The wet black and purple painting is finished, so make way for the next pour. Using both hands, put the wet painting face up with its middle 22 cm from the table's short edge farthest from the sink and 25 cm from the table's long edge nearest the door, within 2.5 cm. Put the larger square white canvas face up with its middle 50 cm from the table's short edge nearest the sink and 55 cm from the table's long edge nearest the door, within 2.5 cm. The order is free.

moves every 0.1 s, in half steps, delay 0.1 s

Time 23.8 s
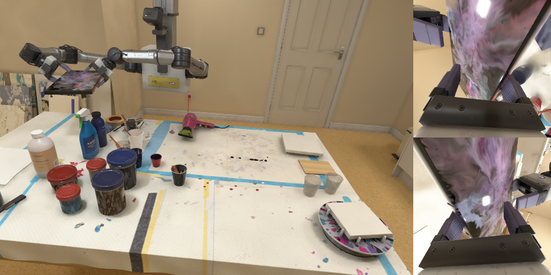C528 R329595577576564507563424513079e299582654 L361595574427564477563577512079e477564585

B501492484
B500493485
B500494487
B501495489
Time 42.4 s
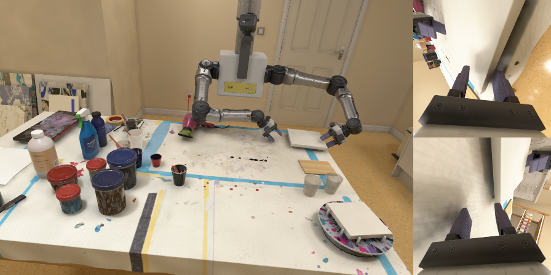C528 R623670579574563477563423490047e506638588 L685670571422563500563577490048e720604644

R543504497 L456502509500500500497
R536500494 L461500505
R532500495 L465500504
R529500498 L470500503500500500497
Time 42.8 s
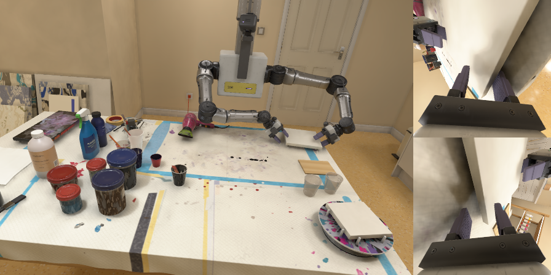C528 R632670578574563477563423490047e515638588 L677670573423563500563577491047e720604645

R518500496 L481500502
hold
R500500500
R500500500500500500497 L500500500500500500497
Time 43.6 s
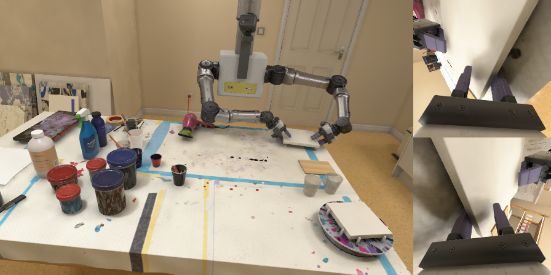C528 R635670578574563477563423490044e519638588 L674670573423563500563577490038e720604645

L500500500501500502497
R500500500500500500497
L500500500500500500497
R502500499500500500497
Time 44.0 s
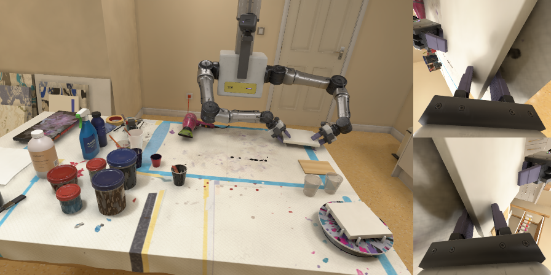C528 R635670578574563477563423490038e519638588 L674670573422563501562578491034e720604645

L500500500
hold
R501500502500500500497
L497500500500500500497
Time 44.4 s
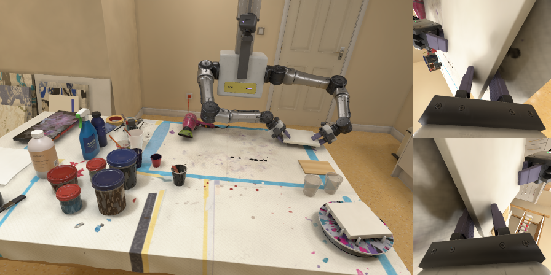C528 R635670578574563477563423491034e519638588 L674670573422563501563577491033e720604645

L497500500500500500509
L499500498500500497497
R502498499500500500497
R503498498500500500496
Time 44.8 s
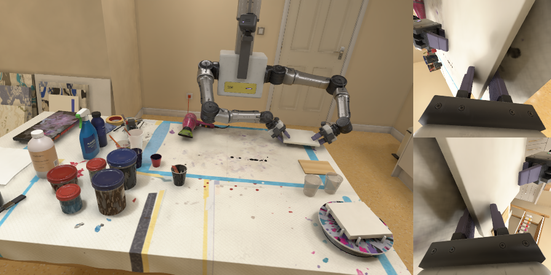C528 R635670578574563477563423491031e519638588 L674670573422563501563577491031e720604645

R502500499500500500500 L498502501500498500496
L496500501500498500509
L497502500500500500497
R504498502500500500497 L497500500
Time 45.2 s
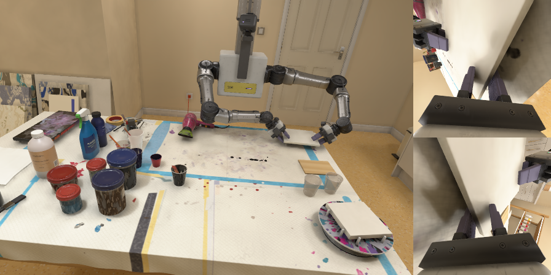C528 R635671578574563477563423491029e519638588 L674670573422563500563577491029e720604646

R504498499500500500496
L496500501500500497496
R503502500
hold
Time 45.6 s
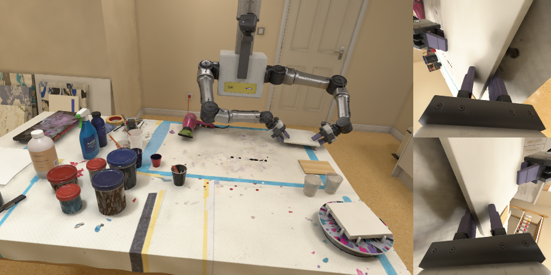C528 R635670577574563477563423491027e518638588 L674670573423563501563577491029e720604645

R506500501500500500519 L497500500500500500518
hold
L494502499
hold
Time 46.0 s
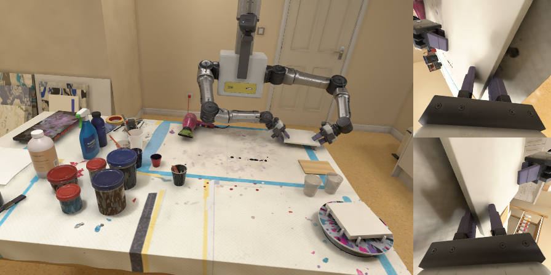C528 R635670577575563477562422491028e518638588 L674670573422563501563577491028e720604645

hold
R503500500501502502500
hold
R500500500
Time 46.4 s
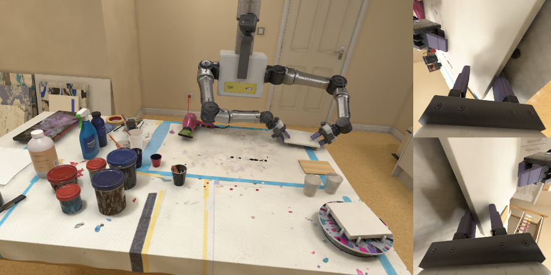C528 R635670578574563477562422491033e519638588 L674670573423563501563577491046e720604645

hold
hold
R497500500 L503500500
R486500501 L513500497
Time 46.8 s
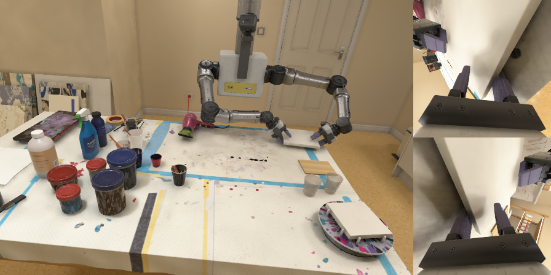C528 R635670578574563477563423490046e519638588 L674670573423563501563577491046e720604645

R472500504e475496497 L525500496
R468500507 L530498499
R471500515500498500500 L529500505
R481502535503496500500 L526500523
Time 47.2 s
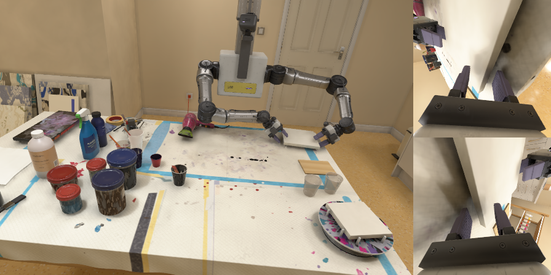C528 R630670579574563477563423491046e515638588 L679670573422563501563577491046e720604645

R495502555506494501500 L519500541
R505502568506494501500e505514506 L516500553500498497500
R507502568506494501500e511514507 L512500554
R512500557e516514508 L504500548
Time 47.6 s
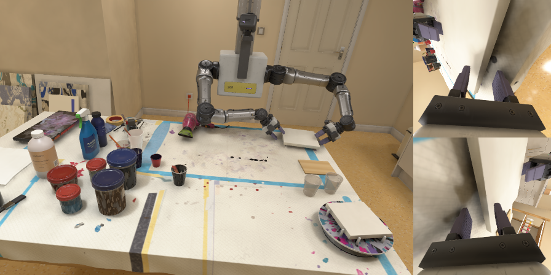C528 R629671590575564482563423491046e513640589 L683670582423564500564576491046e722602652

R516500540503496500500 L493500536
R524500522 L480500523
R531500504 L470500511
R532500495 L467500503
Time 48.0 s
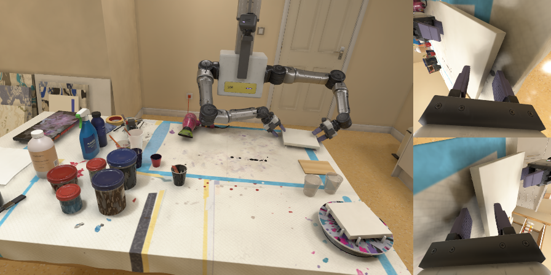C528 R633671598575564485564423491046e517643590 L681670588423564500564576491046e722599658

R529500495 L470500503
R516500498 L481500502
hold
hold
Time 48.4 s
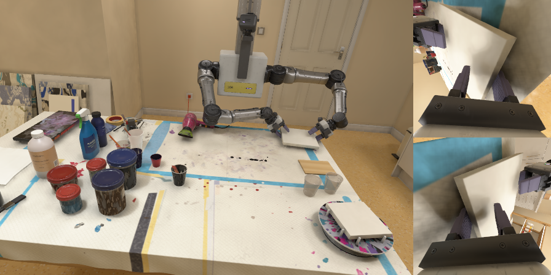C528 R638671597575564485564424491046e522643591 L676670589423564500564576491046e722599658

R502500499500500500497 L500500500500500500497
R503500500500500500496 L500500500500500500496
hold
R500498500
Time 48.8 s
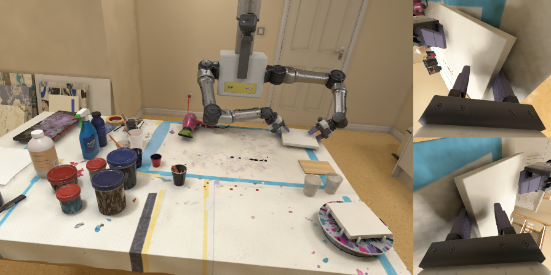C528 R638671597575564485564424491045e523643591 L676670589423564500564576491043e722599658

L500500500500500500497
R500500500500500500497
L500500500500500500497
R500500500500500500497
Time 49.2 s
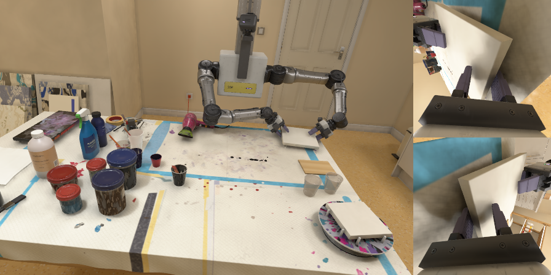C528 R638671597575564485564424491039e522643591 L676670589423564500564576491037e722599658

L500500500500500500497
R502500499500500500497
hold
L497500500
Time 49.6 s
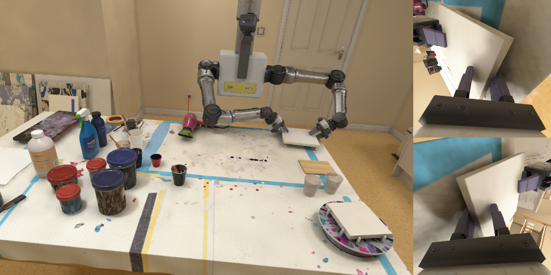C528 R638671597575564485564424490034e522643591 L676670589423564500564576491035e722599658

R500500500500500500497 L497500500500500500497
L497500500500500500496
hold
R503498500500500500497
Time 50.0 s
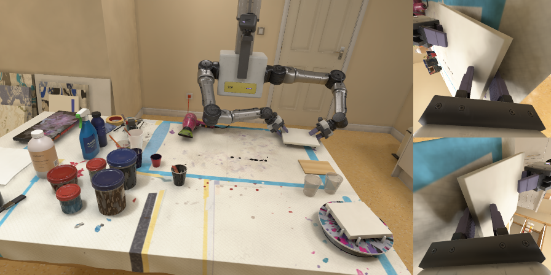C528 R638671597575564485564423490032e522643591 L676670589423564500564577491032e722599658

hold
hold
hold
R502484499 L497482500
R502464499e505472486 L497460500
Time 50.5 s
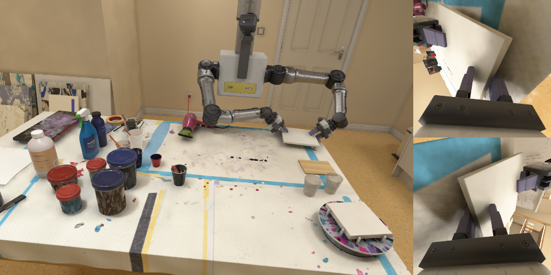C528 R638670597575564485563423490030e522642591 L676670589423564500564576491032e722599659

R501442494e504458479 L495440494500500500497e500496523
R497432487e500452477 L492430486498500501496
R489438476 L482436474498500501509
R482452464 L477452464
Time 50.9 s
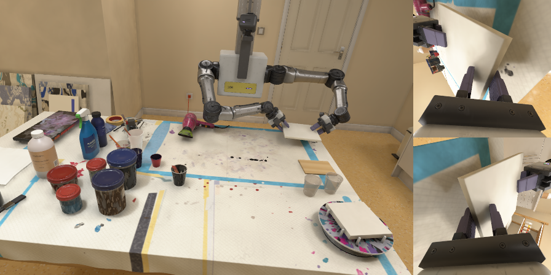C528 R637660596575564485563423490030e522636587 L675659588424564500564576491031e723598662

R480472462500498500497 L476474463
R485486468500498500496 L479490470500498500497
R494496482 L488498484
R501498494500500500509
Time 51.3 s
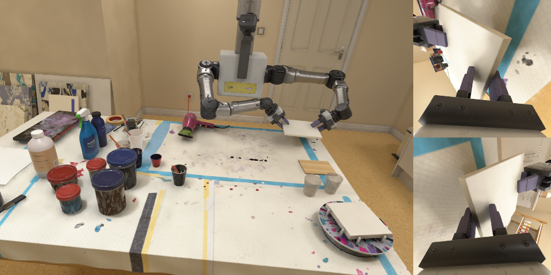C528 R633653589575564486564424490030e517630585 L671653581423564500564577491031e722599658

R503500500498500501509 L497500500500500500509
R503502500498500501497
L497500500500500497497
hold
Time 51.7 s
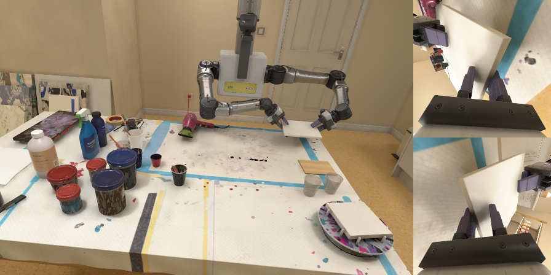C528 R632653588575564485564424491029e517630585 L671653580423563500563577491029e722599657

hold
hold
hold
hold
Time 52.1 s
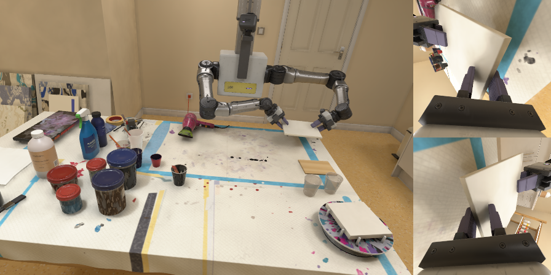C528 R632653588576564485563423491027e517630585 L671653580423564500564576491029e722599657

R495500481 L486502483
R483500462 L476502463500498500496
R470500439e467476490 L462500441500498500509
R462500426e460468488 L453500427499498498497
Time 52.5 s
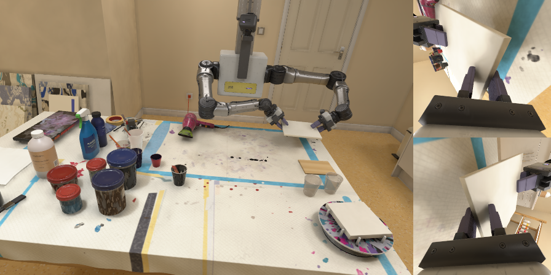C528 R630653583576564486563423491026e512628584 L668653575423563500563577491028e721600650

R451500414500500503500 L443500417500498497496
R445496411500498500500 L437502412500498497509
R440498410 L432500413500498500509
R439500416498500501500 L432500419e467510412
